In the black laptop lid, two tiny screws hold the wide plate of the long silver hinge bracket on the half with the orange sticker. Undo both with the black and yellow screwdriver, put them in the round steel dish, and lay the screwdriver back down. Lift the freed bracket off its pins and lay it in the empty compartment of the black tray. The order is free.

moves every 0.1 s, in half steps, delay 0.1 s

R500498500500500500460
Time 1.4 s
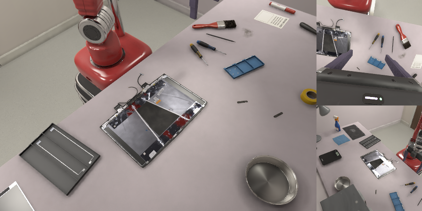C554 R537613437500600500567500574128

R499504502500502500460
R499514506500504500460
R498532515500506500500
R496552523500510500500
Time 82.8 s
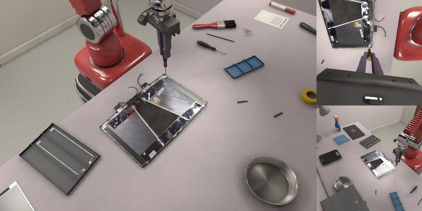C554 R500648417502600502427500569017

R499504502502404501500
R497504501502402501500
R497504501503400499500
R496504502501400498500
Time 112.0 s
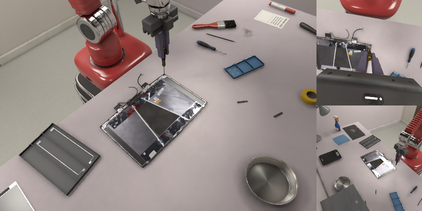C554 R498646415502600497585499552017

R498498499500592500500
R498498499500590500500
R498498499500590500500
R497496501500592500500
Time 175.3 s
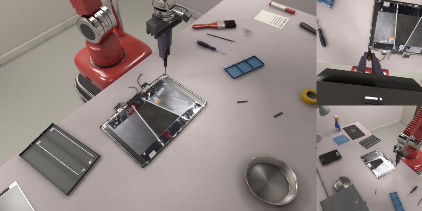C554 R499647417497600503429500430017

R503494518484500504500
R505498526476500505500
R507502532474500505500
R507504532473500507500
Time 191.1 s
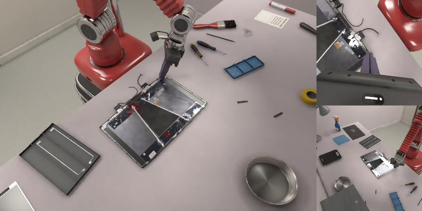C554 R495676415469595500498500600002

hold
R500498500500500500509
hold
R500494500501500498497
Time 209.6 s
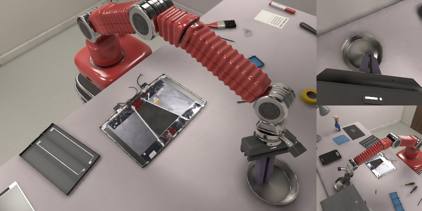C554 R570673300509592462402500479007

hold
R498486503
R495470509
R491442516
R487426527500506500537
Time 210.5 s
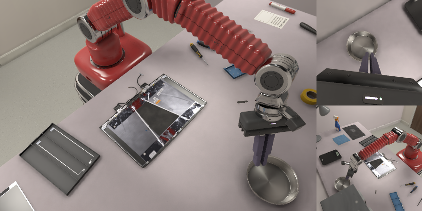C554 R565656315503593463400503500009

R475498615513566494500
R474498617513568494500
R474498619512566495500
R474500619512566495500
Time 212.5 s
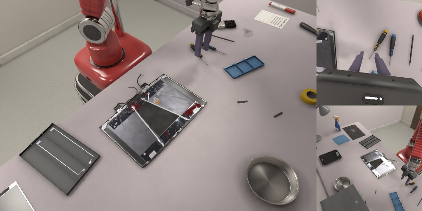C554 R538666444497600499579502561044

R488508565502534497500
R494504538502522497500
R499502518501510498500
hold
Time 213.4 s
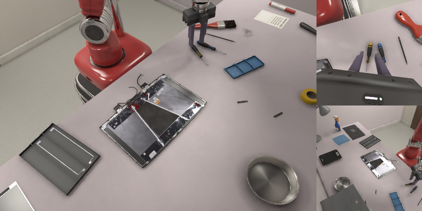C554 R536668456500600500591500542044

R499520502500500500480
R500532500
R500536500
R498532499
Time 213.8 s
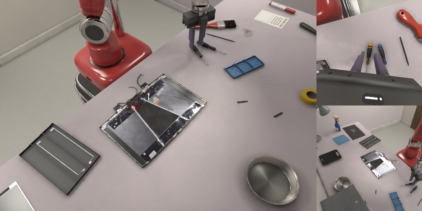C554 R536675456500600500591500542024

R497524501
R500512500
hold
hold
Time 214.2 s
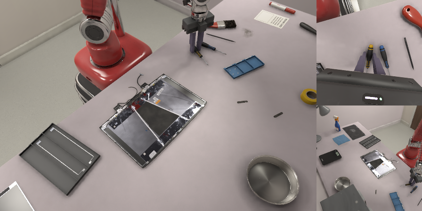C554 R535678456500600500591500542024

R500498500500500500476
hold
hold
hold
hold
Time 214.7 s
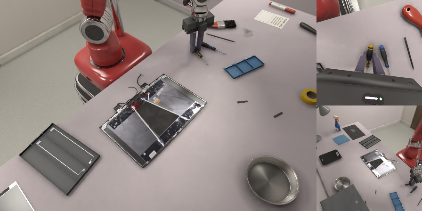C554 R535678456500600500591500542018

hold
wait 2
R499484502
R498470496
R490458478502496501500
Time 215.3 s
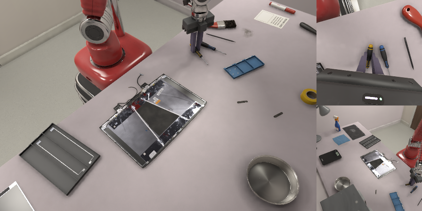C554 R535676456500600500591500542017

R481454454505492503500
R470466429507486504500
R462484411506482506500
R457494403506482506500
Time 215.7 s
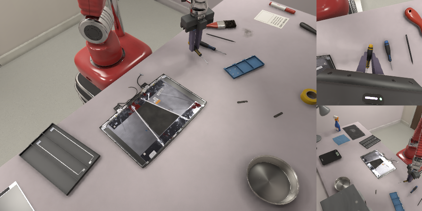C554 R531669444498600504587500549017

R458494401506480506500
R458494401505480507500
R458496401505480507500
R456496400507480509500
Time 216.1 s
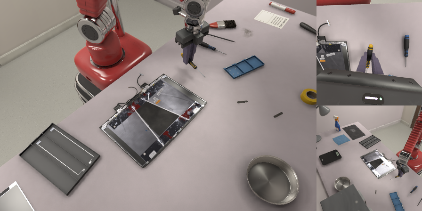C554 R522668423493599509579500561017

R459496404506482506500
R468500421504486505500
R478504439502488504500
R491516460501492503500
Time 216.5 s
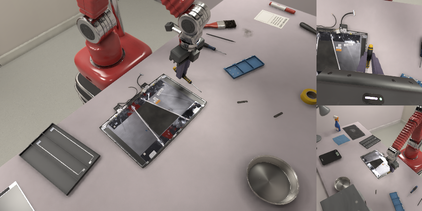C554 R514668403488598513571499571017

R502524476
R507522488
R509512493
R505504496
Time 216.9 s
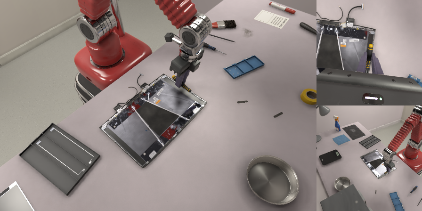C554 R514672399487598513570500572017

hold
hold
hold
R503500499
R505500496
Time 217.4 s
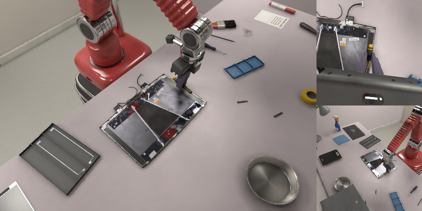C554 R515673399487598513570500572017

R506500494
R506498494
R505498496
R504498498
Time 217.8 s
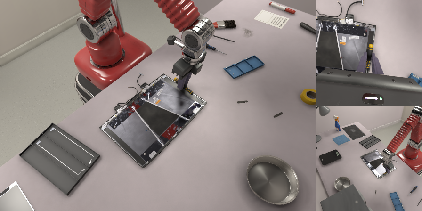C554 R516673397487598513570500572017

R504498498
hold
R501498498
R501496498
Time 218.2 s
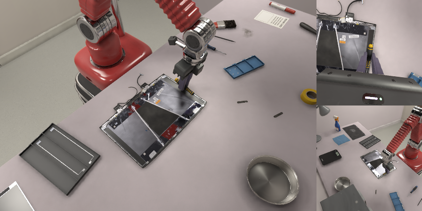C554 R517673397487598513570500572017

R501496498
R501496498
R500494500
R500494500
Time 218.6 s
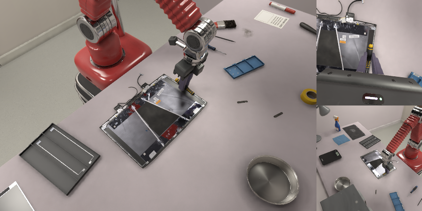C554 R517673397487598513570500572017

R502494501
R502494501
R502494501
R502494501
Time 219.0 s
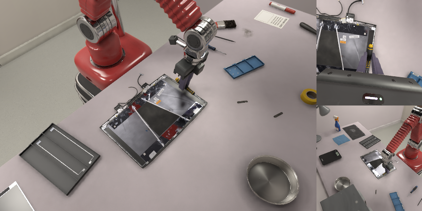C554 R517672397487598513570500572017

R502494501
R502494501
R502494501
R503494499
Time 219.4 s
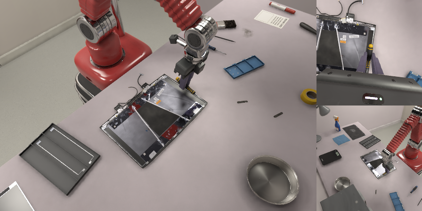C554 R518671397487598513570500572017

hold
hold
hold
R492496509
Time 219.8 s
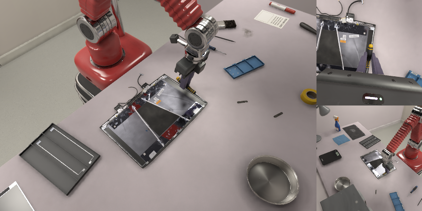C554 R518671397487598513570500572017

R485496517
R482496522
R482498522500502500500
R480500526
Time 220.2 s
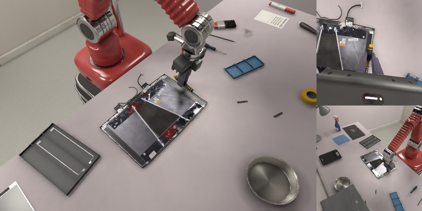C554 R515671401487598513570500571017

R480498526
R482498522
R485500517502500501500
R491498511
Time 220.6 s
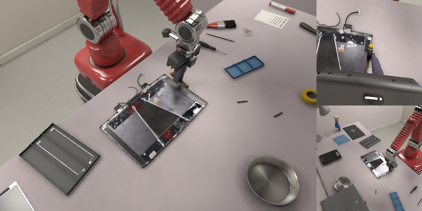C554 R511671406487598513570500571017

hold
hold
hold
R500500500
R500502500
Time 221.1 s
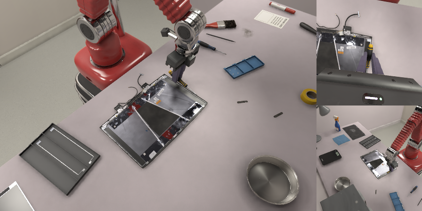C554 R511671406487598513570500571017

hold
R500500500
R500500500
R500502500
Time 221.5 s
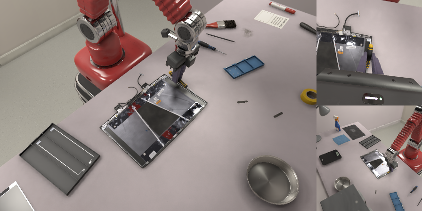C554 R511672406487598513570500571017

hold
R497500501
hold
R498498499
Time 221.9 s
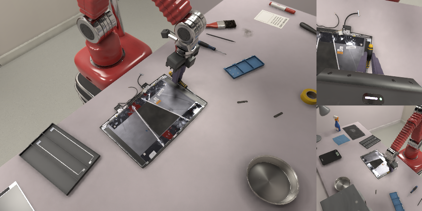C554 R511673406487598513570500571017

R498498499
R497498498
R497498498
R498498496
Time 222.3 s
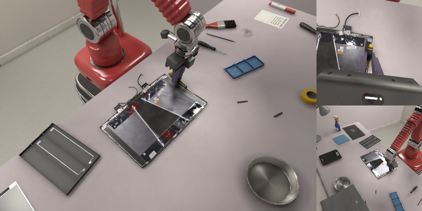C554 R510673406487598513570499571017

R498498496
R495498497
R495498497
R496498495
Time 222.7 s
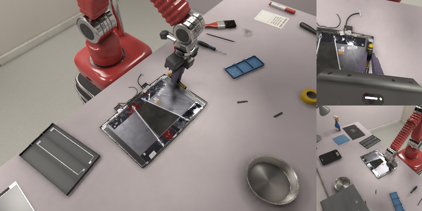C554 R509673405487598513570499571017

R494498494
R492498493
R492498493
R492498493
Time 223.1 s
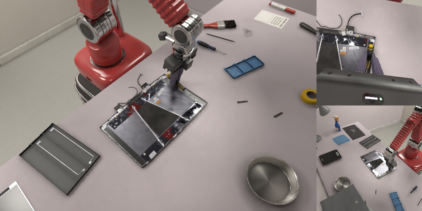C554 R508673403487598513570499571017

hold
hold
hold
R495496504
R489492510
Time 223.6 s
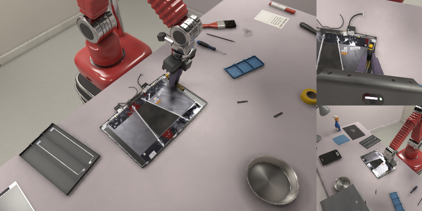C554 R507673403487598513570500571017

R486478515
R487466522
R503466543497506498500
R524474565495512497500
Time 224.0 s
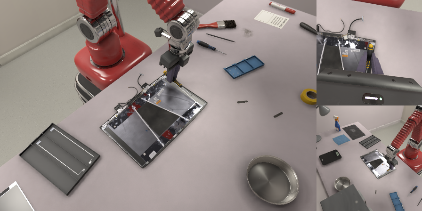C554 R506668409488599512572500570017

R541486580493516496500
R553498584494518494500
R558504587494518494500
R558506587494518494500
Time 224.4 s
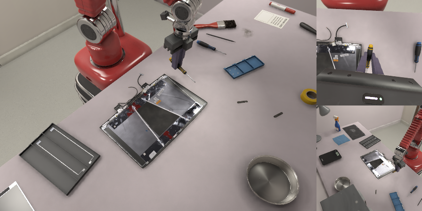C554 R514666424492599508579501562017

R558506587494518494500
R559506585495518493500
R558506583495518493500
R555506581495518493500
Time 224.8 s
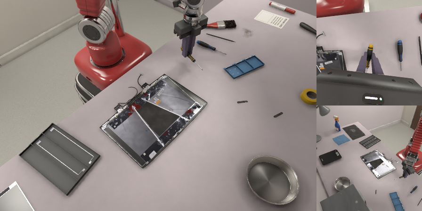C554 R528668445497600503587501549017

R545514566496516495500
R531522546498510496500
R518532524499506497500
R507536509
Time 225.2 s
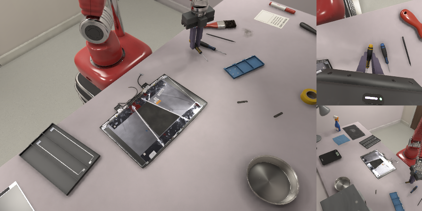C554 R535672456499600500591500542017

R502528501
R500516500
hold
hold
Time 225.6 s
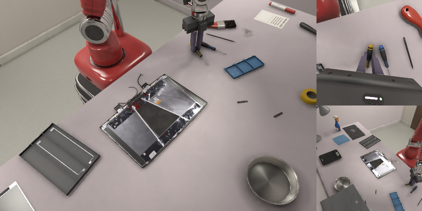C554 R535678456500600500591500541017

hold
R500498500500500500513
hold
hold
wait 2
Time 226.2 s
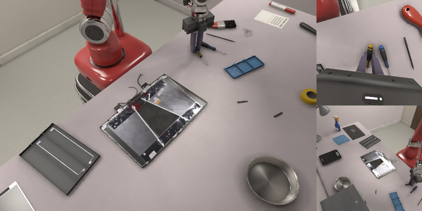C554 R536678456500600500591500541022

hold
hold
hold
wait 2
R500486500
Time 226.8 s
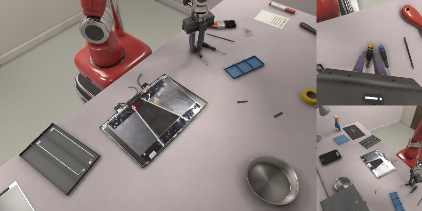C554 R536678456500600500591500541030

R499472497500500500481
R497452489500498500500
R496442472500496500500
R490460441500494500500
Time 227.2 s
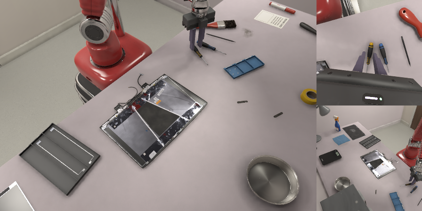C554 R535669453500600501590500543028

R488486414500492500500
R486500401499490502500
R486504397497490501500
R484504396497490501500
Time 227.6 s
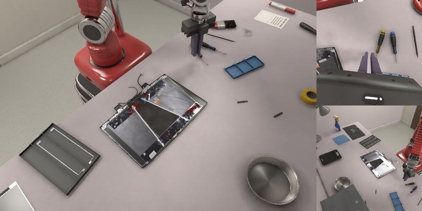C554 R532668433500600501587499549011

R486504397498490499500
R486504397498490499500
R485504399499490502500
R485504399499490502500
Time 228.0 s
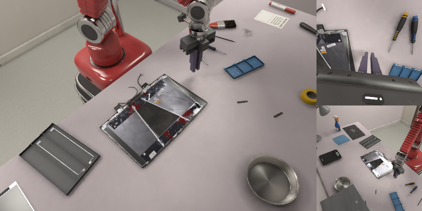C554 R530669411500600501584499555011

R485504399497490501500
R486504401497492501500
R487506411497492501500
R490510434497494501500
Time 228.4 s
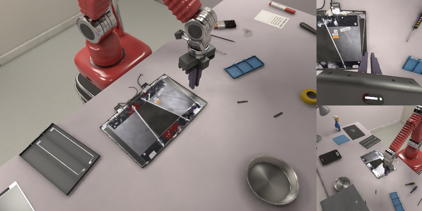C554 R527670390500600501580499560011

R495516458498496499500
R499518478498498499500
R500518493
R500510500
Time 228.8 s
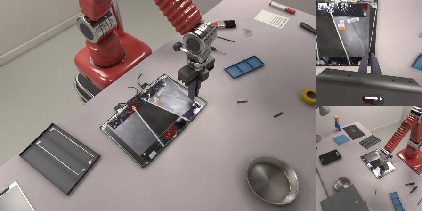C554 R526675384500600500579500562011

hold
R499498502
hold
hold
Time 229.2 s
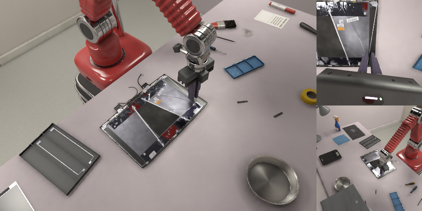C554 R526675384500600500579500562011

hold
R500504500
R500510500
R498510499
R498506499
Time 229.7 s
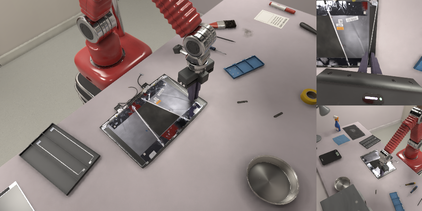C554 R526677384500600500579500562011

R500506500
R500506500
hold
hold
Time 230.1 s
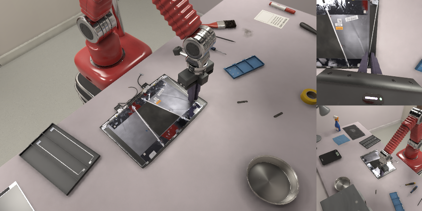C554 R526678384500600500579500562011

R499500502500500500497
hold
R499498502
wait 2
R500498500500500500497
hold
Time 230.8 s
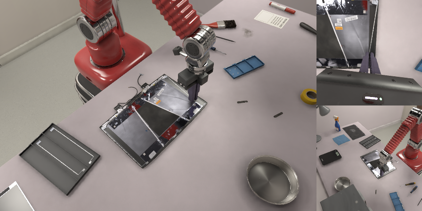C554 R526678384500600500579500562002

hold
hold
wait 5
R500494500
R500488500
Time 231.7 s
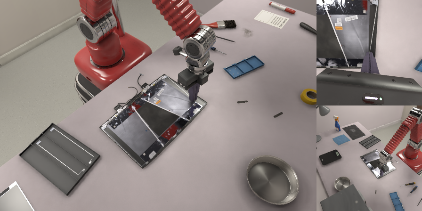C554 R526678384500600500578500562001

R500482500
R498476499
R497464501
R495452497
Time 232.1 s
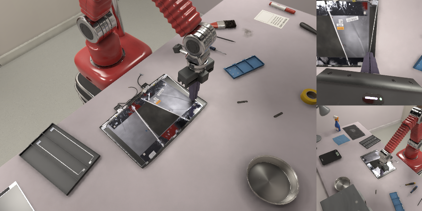C554 R526674384500600500579500562001

R478454487
R455466474500498500500
R436482463500494500500
R425494454501494503500
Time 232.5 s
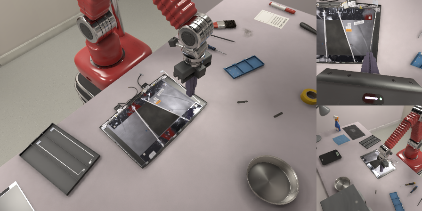C554 R517666378501600500577499564001

R419498448501494503500
R418498450500494500500
R418498450498494499500
R418498450499494502500
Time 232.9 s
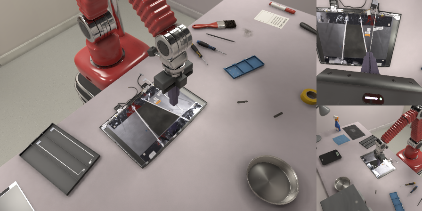C554 R502666369501600501575499567001

R418498450499494502500
R418498450499494502500
R418498450499494502500
R418498450499492502500
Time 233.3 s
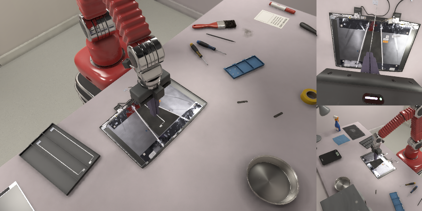C554 R484666357501600501571499570001

R418498450499492502500
R418498450499494502500
R418498450499494502500
R418498450499494502500
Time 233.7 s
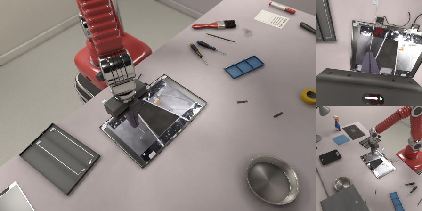C554 R464666345501600500567499574001

R420500451499494502500
R418498450499494502500
R418498450499494502500
R419498448499494502500
